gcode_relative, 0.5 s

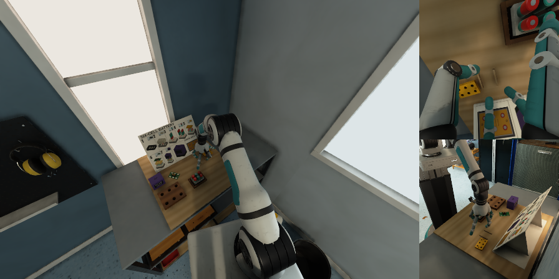R 686 62 902, -1 1 -100, 70 71 0, 65, tips 0 -41 147, 112 -37 130, 24 33 146, -23 32 146, -110 -36 132. Base. Camera 23 168 1739, 69 -17 -70, -23 -97 0

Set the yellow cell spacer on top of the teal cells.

G91 G1 X77.1 Y-52.2 Z-34.8 A-0.5 B0.3 C-13.7 S68.5
M100 (little) 1.4 0.4 1.7
